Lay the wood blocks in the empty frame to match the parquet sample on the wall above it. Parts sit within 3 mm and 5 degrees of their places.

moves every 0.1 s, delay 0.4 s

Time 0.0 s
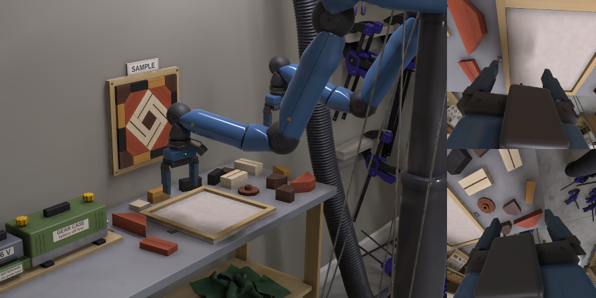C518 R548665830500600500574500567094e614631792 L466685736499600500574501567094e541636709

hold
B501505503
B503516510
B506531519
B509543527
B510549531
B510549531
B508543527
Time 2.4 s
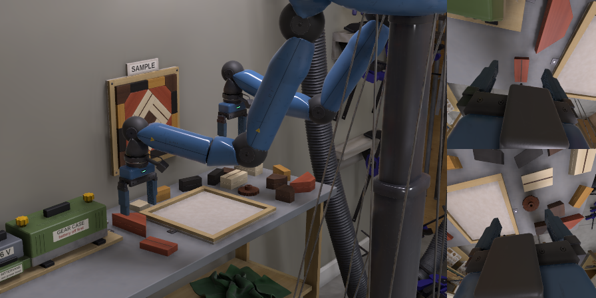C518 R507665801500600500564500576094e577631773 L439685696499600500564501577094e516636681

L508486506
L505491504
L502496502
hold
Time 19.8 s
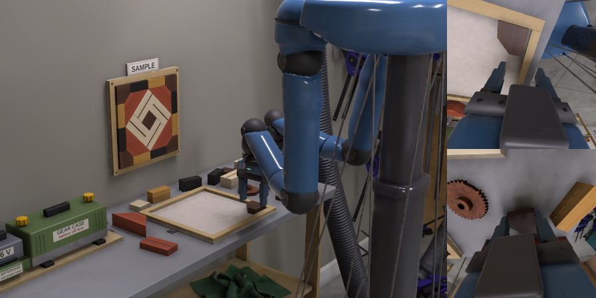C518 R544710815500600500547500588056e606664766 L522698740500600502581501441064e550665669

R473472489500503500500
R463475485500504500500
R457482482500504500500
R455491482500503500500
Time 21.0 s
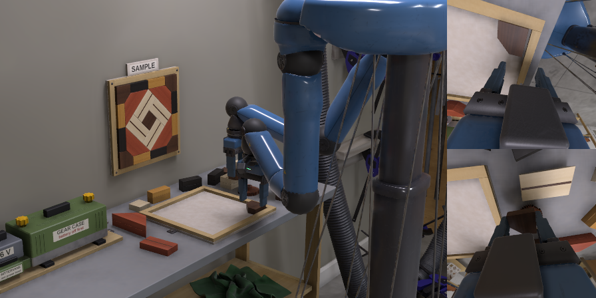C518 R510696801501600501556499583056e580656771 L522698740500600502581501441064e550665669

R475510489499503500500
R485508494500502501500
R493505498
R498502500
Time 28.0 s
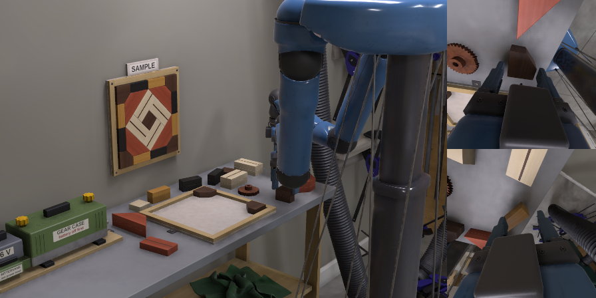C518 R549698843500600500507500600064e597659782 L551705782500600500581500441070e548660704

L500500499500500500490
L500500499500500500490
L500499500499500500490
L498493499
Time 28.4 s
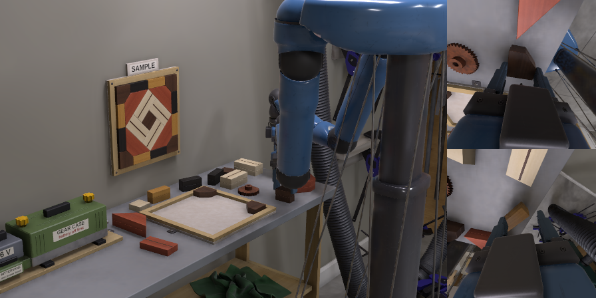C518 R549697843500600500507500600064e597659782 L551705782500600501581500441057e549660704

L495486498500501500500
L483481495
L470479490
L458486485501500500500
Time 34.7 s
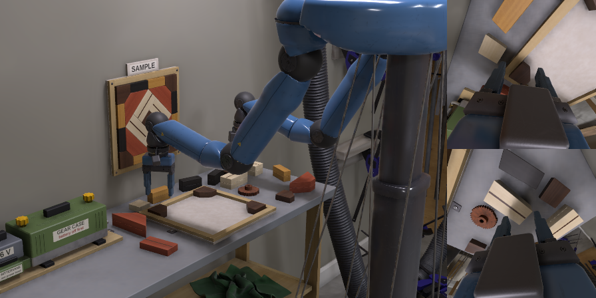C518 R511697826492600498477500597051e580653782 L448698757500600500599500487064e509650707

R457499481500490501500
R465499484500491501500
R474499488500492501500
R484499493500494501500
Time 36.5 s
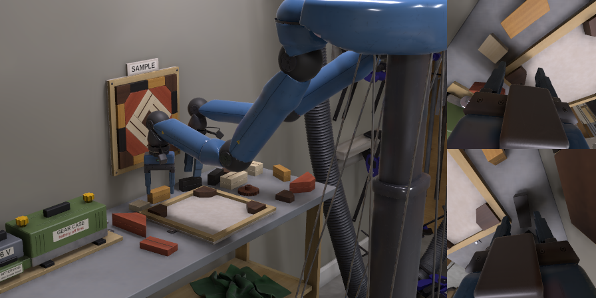C518 R472699808490599494447500585051e552632783 L448698759500600500600500503064e508649708

hold
hold
hold
R500500500500500500460
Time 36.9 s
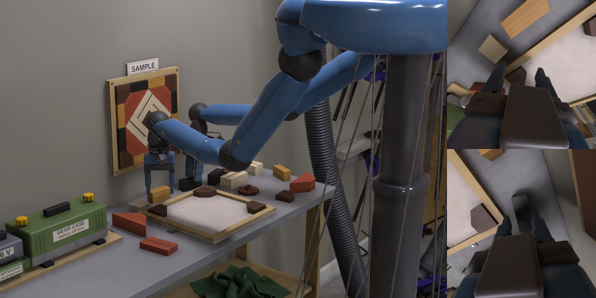C518 R472704809490599493447500585047e551631783 L448698760500600500600500503064e508649708

R500500500500500500460
R500499500500500500460
hold
R501500500500500500468
hold
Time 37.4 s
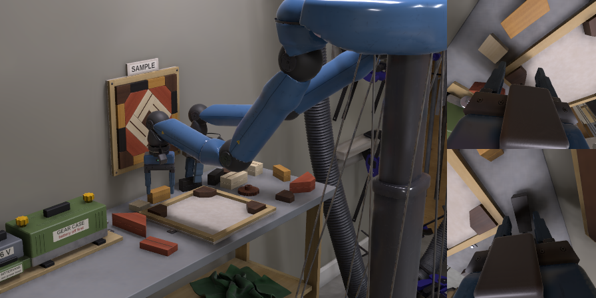C518 R472705809490599493447500585047e551631783 L448698760500600500600500503064e508649708

R501496499500501500500
R501490499500502500500
R503483496500506500500
R507479492500511500500
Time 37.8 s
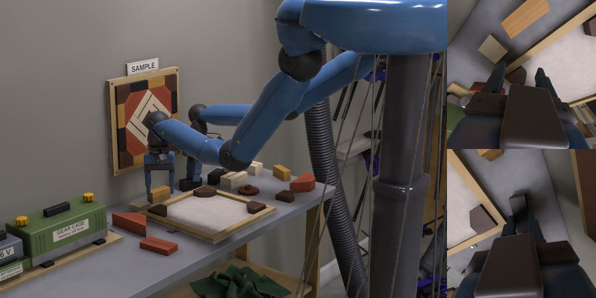C518 R472704809490599493447500585028e551631783 L448698760500600500600500503064e508649708

R511482488500515500500
R514489484500517500500 L501499500
R515496482500518500500
R515499483500518500500
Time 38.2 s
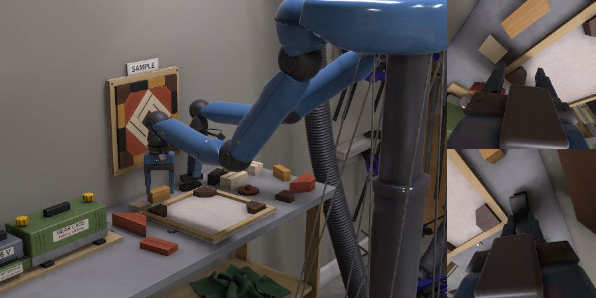C518 R473699807489599494453500588028e553634782 L448698760500600500600500503064e508649708

R515500483499518500500
R515500482499518500500
R515500483500518499500
R515500483500518499500
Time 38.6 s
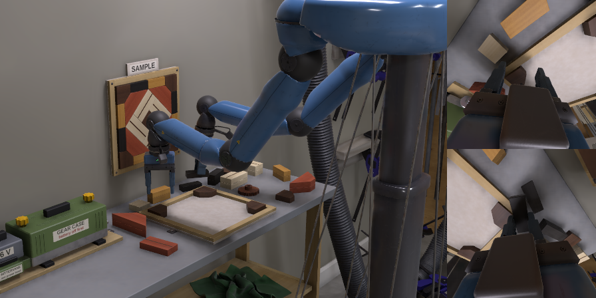C518 R479695801488599498478500598028e561643777 L448698760500600500600500503064e508649708

R516500482500517500500
R516500483500517500500
R515500483500518500500
R515500483500518500500
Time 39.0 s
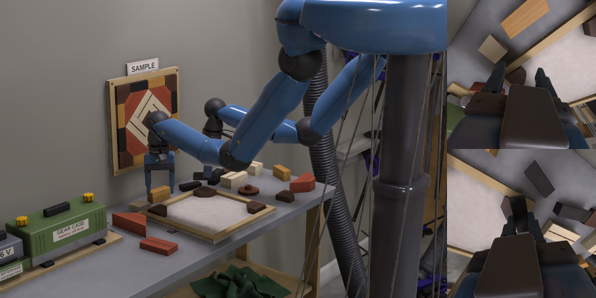C518 R485695794488599500502500600028e568649772 L448698760500600500600500503064e508649708

R515501483499518499500
R515504484499518500500
R513507485500517500500
R511510488500515500500
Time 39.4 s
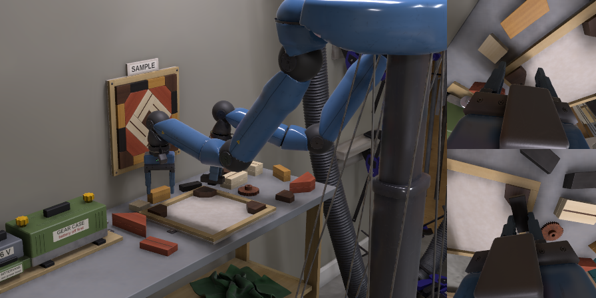C518 R493695786488599504532500595028e575654767 L448698760500600500600500503064e508649708

R507509492500512500500
R504507496500507500500
R501504498500503500500
hold
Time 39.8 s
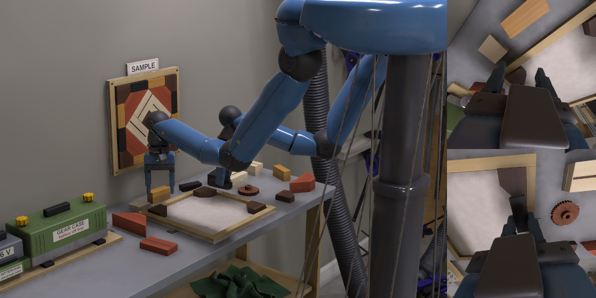C518 R499697779490599507556500583028e581658763 L448698760500600500600500503064e508649708

R500500500
hold
hold
hold
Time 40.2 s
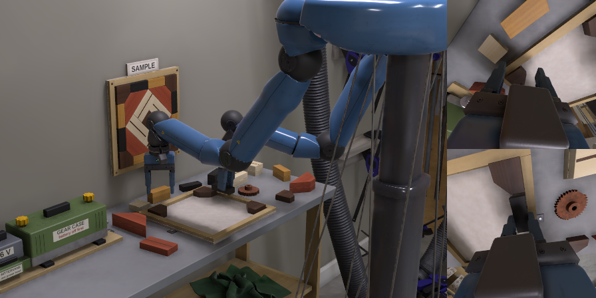C518 R500700777490599508564500577028e583659762 L448698760500600500600500503064e508649708

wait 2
R501502499
R501504498500501500500
R501506498
R500507499
R500509500
R500510500
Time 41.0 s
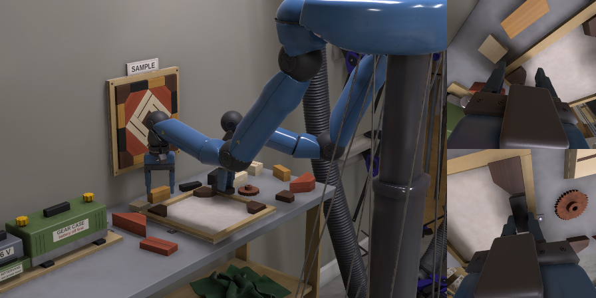C518 R500701777490599508564500577028e584659762 L448698760500600500600500503064e508649708

R501509501
R500506502
R500503502
R500501501500500500510
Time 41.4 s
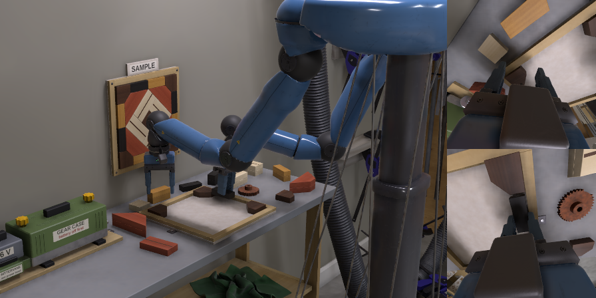C518 R500704777490599508564500577028e584659761 L448698760500600500600500503064e508649708

R500500501501500500508
hold
hold
hold
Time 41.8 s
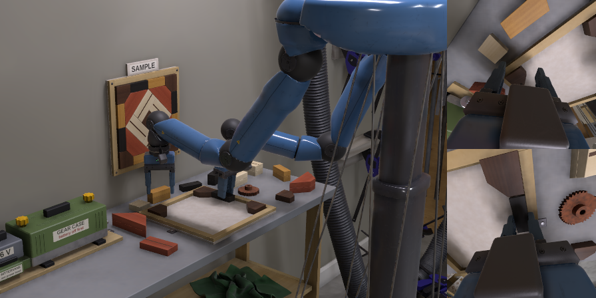C518 R500707777490599507564500577028e585659762 L448698760500600500600500503064e508649708

hold
R500499500 L500500500500499500526
R501493501 L500500501501499500500
R503486503500501500500 L500500502502497500500
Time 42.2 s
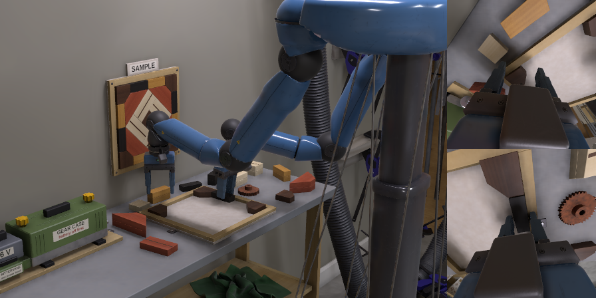C518 R500707778490599508564500577036e585659762 L448698760500600500600500503064e508649708

R511480512500503500500 L499499506503492500500
R520478522500505500506 L499499511504488500500
R527485531499507499500 L498499516505485501500
R531493535499507499500 L498500519506484501500
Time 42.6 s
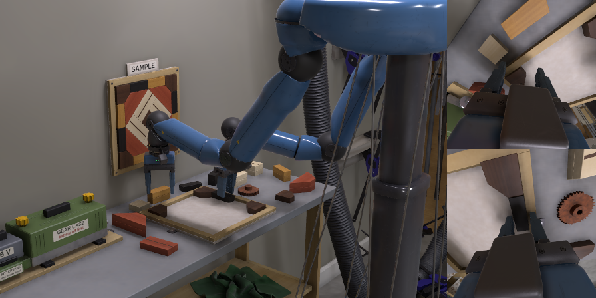C518 R501705778490599508564500577036e585659762 L448698760500600501600500504064e508649708

R533498537500507499500 L497500520506484502500
R533500537500507499500 L497499520506485502500
R533500536499506498500 L497499519506485502500
R533500536498506498500 L496499518505484502500
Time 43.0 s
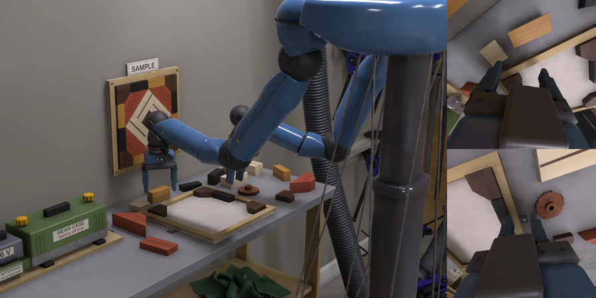C518 R510697789491599508571500571036e588660764 L447698765498600507597500524087e508648709

R533500536498507498500 L496500518503484502500
R533500537498507498500 L497500517502485502500
R533500537498506498500 L498499514501486501500
R533500536498506498500 L498499510500487500500
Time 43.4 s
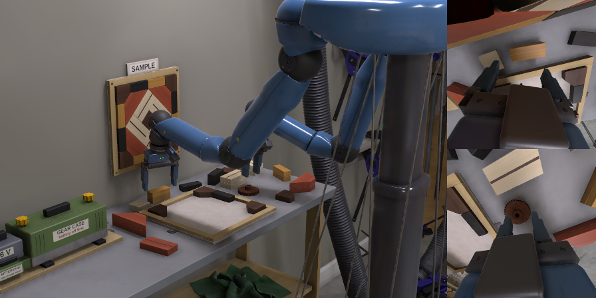C518 R522697803493599508576500565042e596662767 L446698773494599514590499543090e508648711

R532499535498507498500 L499500505500492500500
R529499533498507498500 L500500502500496500500
R524500527498506498500
R519500520499505498500
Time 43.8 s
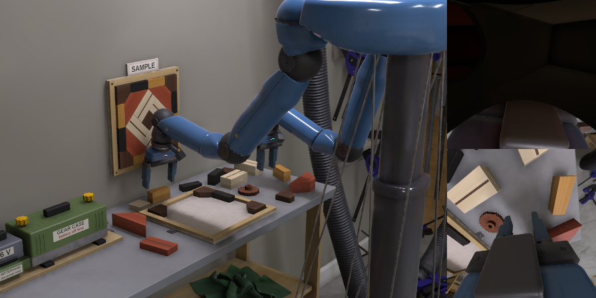C518 R539697821497600504583501556042e600663770 L444698781488598515576499565090e507645715

R511499512499503499500
R505499505499502499500
hold
hold
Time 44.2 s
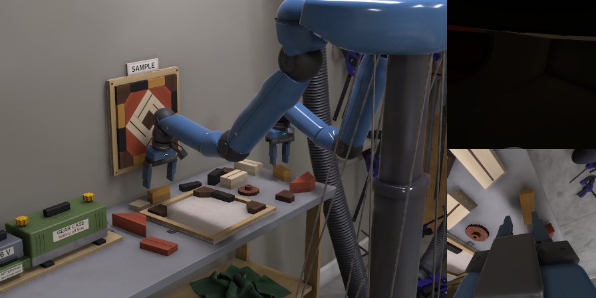C518 R551697835499600500588500547042e601662776 L444698782487598514572499570090e507644716

R500500500
hold
L500500500
L500503500
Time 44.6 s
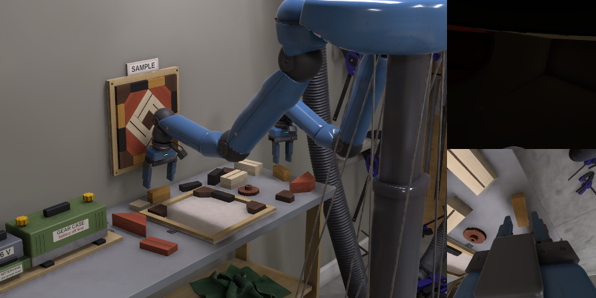C518 R553697837500600499589500545042e601661778 L444698782487598514572499569090e507644716

L500507500500500501500
L500511500
L500512499
L500509499
L500506500
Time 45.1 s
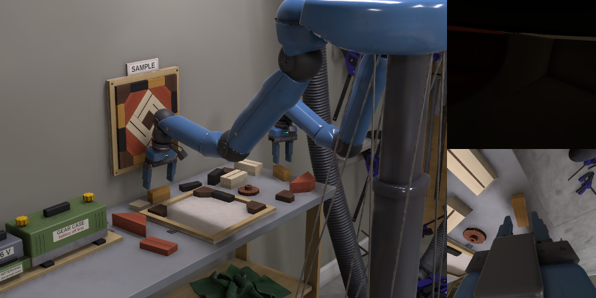C518 R553697837501600499589500545042e601661778 L444698782487598514572499569090e507644716

hold
hold
L500499500500500500460
L500499500500500500460
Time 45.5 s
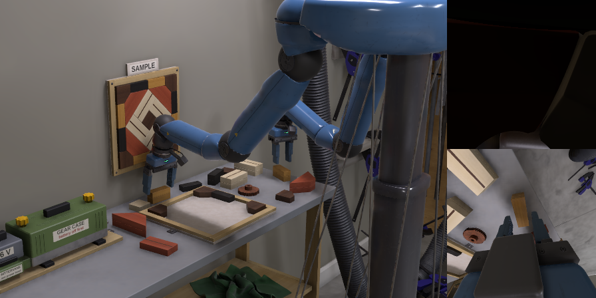C518 R553697837501600499589500545042e601661778 L444703782486598514572500569090e507645716

L500500500500500500460
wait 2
L500499500500500500460
L500498500500500500490
L502493499500499500490
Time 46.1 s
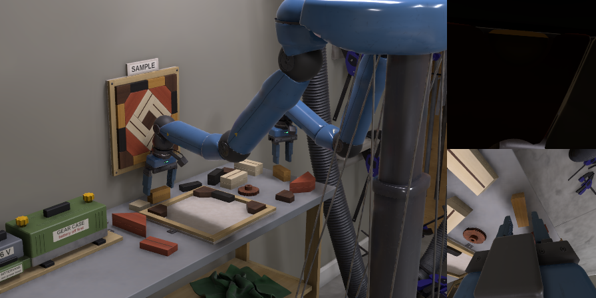C518 R553697837501600499589500545042e601661778 L444704782486598514572500569090e507644716

L505486498500499500490
L517482496500498500500
L529482494500497500500
L539490492499496500500
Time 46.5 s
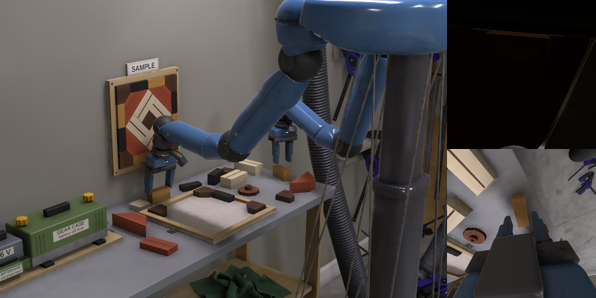C518 R553697837501600499589500545042e601661778 L444704782486598514572500569076e507644716

L543499492499495500500
L538506493500495500500
L528510494500496500500
L517509496
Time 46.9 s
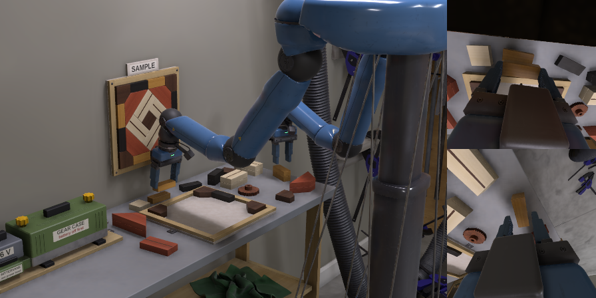C518 R553697837501600499589500545042e601661778 L449698781486598514570500571076e512649713

L508506498
hold
hold
hold
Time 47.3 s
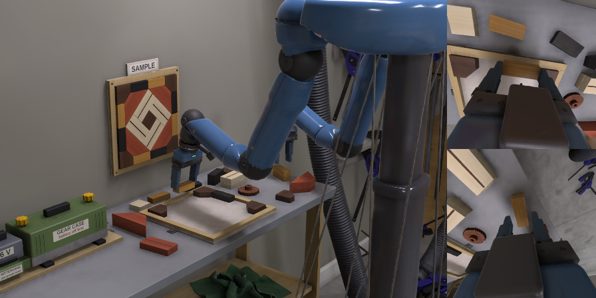C518 R553697837501600499589500545042e601661778 L467698777484598513565500576076e523655707

hold
hold
hold
hold
R500504499 L502500499500499500500
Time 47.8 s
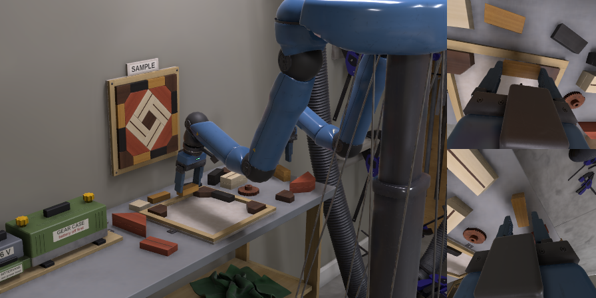C518 R553697837501600499589500545042e601661778 L469700777484598513564500577076e524656706

R500509499501500500500 L503501497
R500512499 L503501497501500500500
R500513499 L502501497
R500511499500500501500 L500504498501500499500
R500507500 L500507499502500498500
R500503500 L499509500503500497500
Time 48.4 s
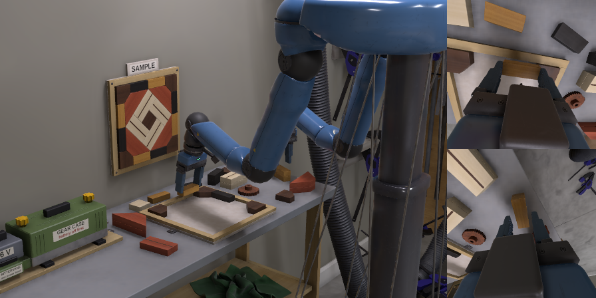C518 R553699837501600500589499545042e601661777 L470700776484598512564500577076e525657706

L499509500504500497500
L499507500504500497500
L499506500
L499503500501500499500
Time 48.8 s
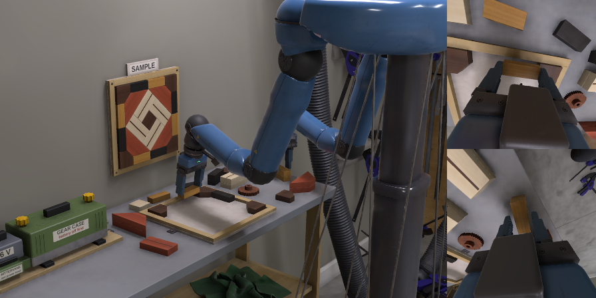C518 R553704837500600500589500545042e602662776 L470701776485598514564499577076e525657704

hold
hold
R500500500500500500460 L500499500500500500510
R500500500500500500460 L500499500500500500506
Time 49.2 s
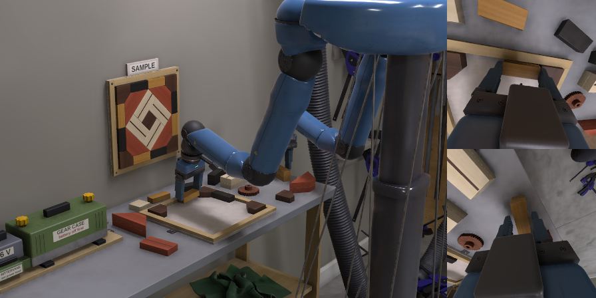C518 R553704837500600500589500545042e602662776 L469705776490598519564492577076e525658703

R500499500500500500460
hold
R500500500500500500471
R500500500
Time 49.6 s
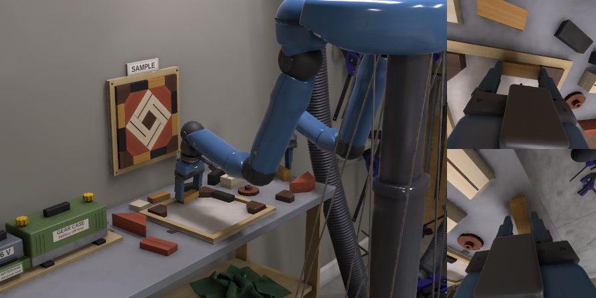C518 R553704837500600500589500545042e602662776 L469706776490598520564491577077e525658703

R500498500 L501500500
R499493499 L502500502
R497486495500499500500 L503500504
R492481485500496500500
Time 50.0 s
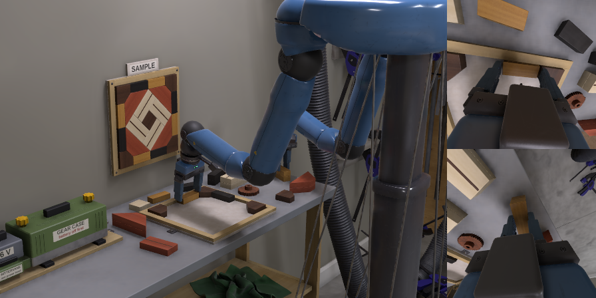C518 R553704837500600500589500545028e602662776 L469706776490598520564491577082e525658703

R486479474501494500500
R480485465501494501500 L500498499
R477493459501494501500 L499496497
R476498456500494501500 L497492498499500501500
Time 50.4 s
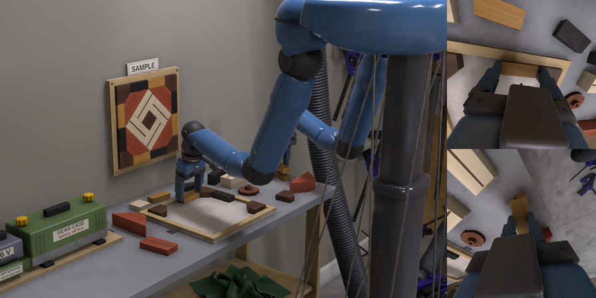C518 R552700835500600500589500546028e602662776 L470706777490598520564491577083e525657703

R475500456500493501500 L494488500498501502500
R475501457500493501500 L483485503497502503500
R475500457499494501500 L470487506496503504508
R475500457499494500500 L461492509496504503500
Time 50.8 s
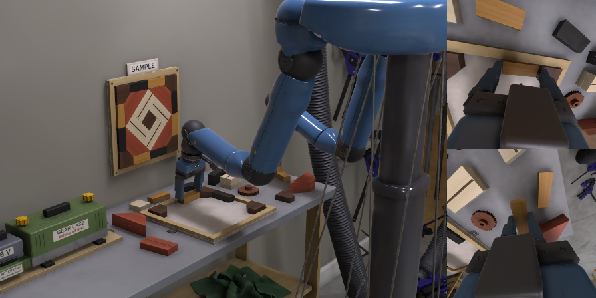C518 R544695821499600502584500554028e601663771 L470705776490598520564491577082e525657703

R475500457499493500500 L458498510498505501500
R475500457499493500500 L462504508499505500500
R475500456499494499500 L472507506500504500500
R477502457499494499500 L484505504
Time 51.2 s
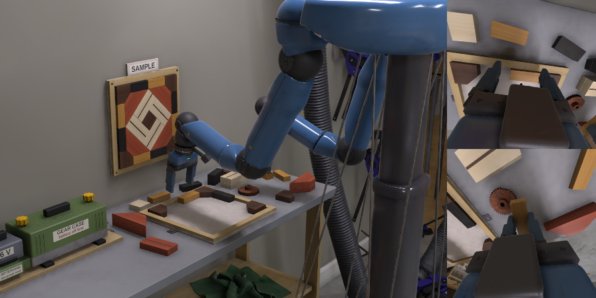C518 R532695800498600502578500563028e601663765 L460699778486598515567498575082e520654708

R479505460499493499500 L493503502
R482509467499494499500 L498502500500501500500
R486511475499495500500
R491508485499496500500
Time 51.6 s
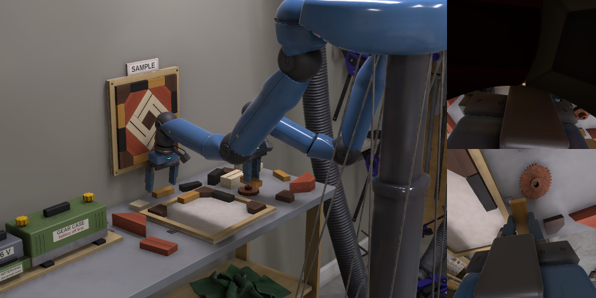C518 R521695780499600501571500570028e596663762 L445701781487598514571499570090e509646715

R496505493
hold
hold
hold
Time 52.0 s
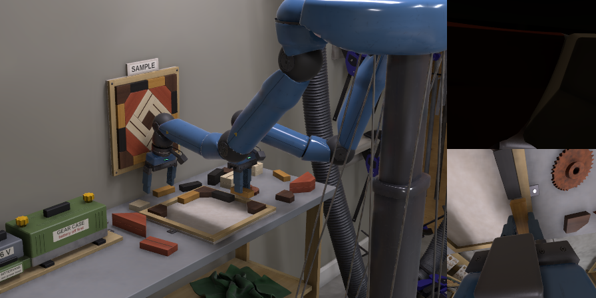C518 R514699767500600501565499576028e591661760 L444702782487598514572499569090e507644716

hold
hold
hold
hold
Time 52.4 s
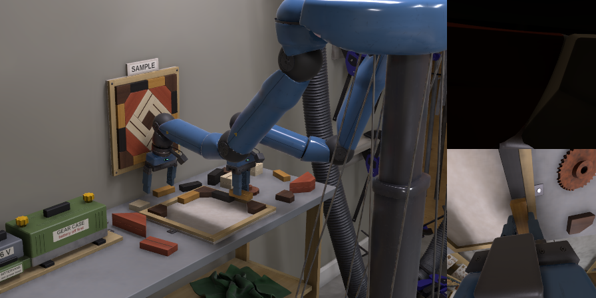C518 R513700766500600500564500577028e590661759 L444702782487598514572499569090e507644716

R498499501502500503500 L500495502503500503496
R496499503504499505500 L501491506506500507500
R497501502505499506500 L507493513509499510500
R498503501505500506500 L512496520511499511500
R499504501504500504500 L514502522510500510500
R501505500 L512506520508500508500
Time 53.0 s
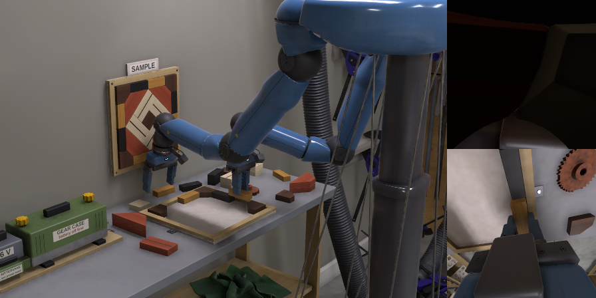C518 R513700766499600501564500577028e591661759 L444701782485598516572499569090e508645715

R502504499 L508507514
R502501498 L504505507502500501500
R503500497
R504499496 L501501500
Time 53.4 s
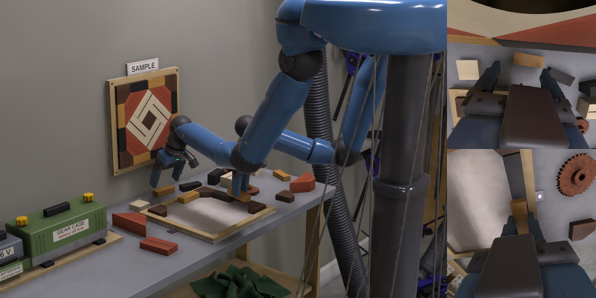C518 R512702767491599508564499577028e594662758 L449700791470590531571500570086e516651712

R504499496
R503500498
R502500499
hold
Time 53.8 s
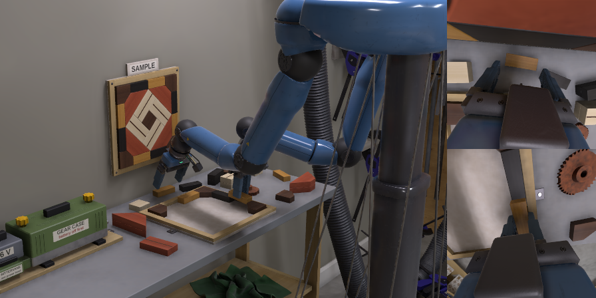C518 R513703766491599508564499577028e596663758 L451702794467589533571500570086e519652711

R500499500499500499500
R499497501498500498500
R499495501497500496500
R499494501496500495500
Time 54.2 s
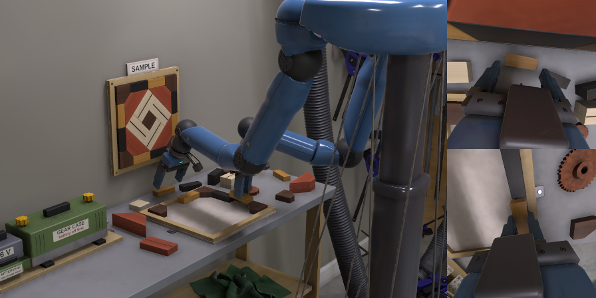C518 R514702766490599508564500577028e597663758 L451702794468589533571500570086e519652711

R499496501495500495500
R500498501496500496500
R501498501498500498500
R501499500
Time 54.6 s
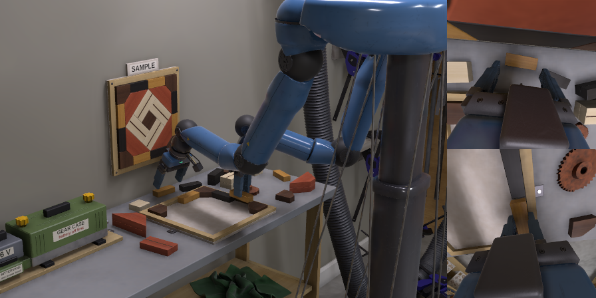C518 R513701766495600505564500577028e595662758 L451702794467589533571500570086e519652711

hold
hold
hold
hold
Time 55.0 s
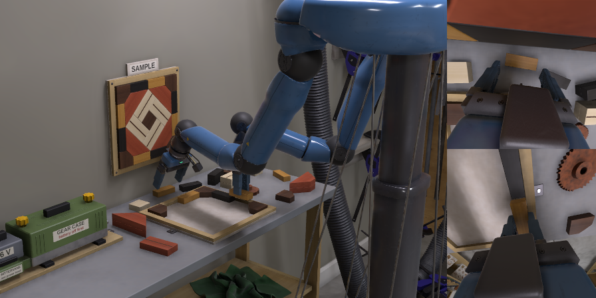C518 R513700766500600500564500577028e591661759 L451702794468589533571500570086e519652711

R500502500 L499502501
R500504499 L498505502
R500506499 L496509503
R500507500 L495511504
R500509500500501500500 L495512505
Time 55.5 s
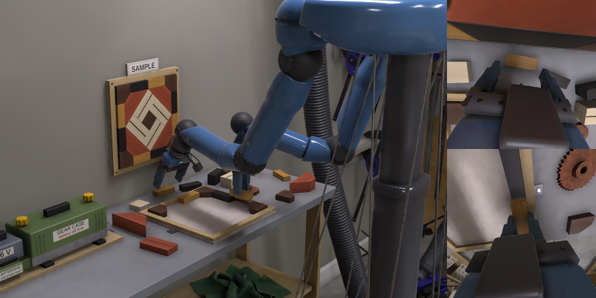C518 R513700766500600500564500577028e591661759 L451702794468589533571500570086e519652711

R500511500 L496511505
R500509500 L497509503
R501506501 L498506502
R502503501
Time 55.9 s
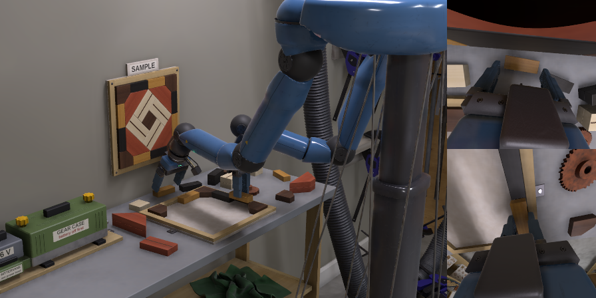C518 R513703766500600500564500577028e591661759 L449706795468589533571500570086e517651713

R501501501
hold
L500500500
hold
